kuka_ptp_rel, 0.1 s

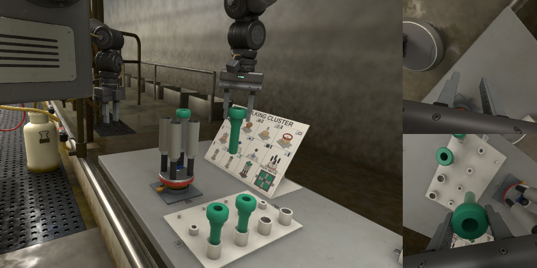R joints 109 31 -116 104 -71 12 -40, 524 -245 315, 0 0 -100, -36 93 0, 50. L joints 96 34 -116 105 -67 -1 76, 500 260 214, 0 0 -100, 99 11 0, 35. Torso joints 895. Base. Camera -111 -530 460, 81 51 -29, 55 -83 7

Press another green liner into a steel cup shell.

R: PTP_REL {A1 1.28, A2 -2.32, A3 0.83, A4 -0.54, A5 -0.36, A6 1.83, A7 1.84}
R: GRIP(41.4)
L: PTP_REL {A1 0.12, A2 -0.06, A3 0.05, A4 0.05, A5 -0.11, A6 0.10, A7 0.11}
SET_torso({t1 -1.0})
